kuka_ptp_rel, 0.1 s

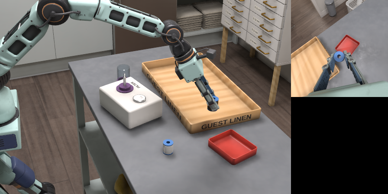R joints 26 38 17 76 -20 38 -164, 729 -195 162, 49 -16 -86, -30 -95 0, 33. Torso joints 335. Base. Camera 191 -1383 974, 21 82 -53, 97 -25 0

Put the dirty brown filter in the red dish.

PTP_REL {A1 0.21, A2 3.64, A3 0.05, A4 -5.52, A5 -0.10, A6 1.82, A7 -1.13}
GRIP(30.2)
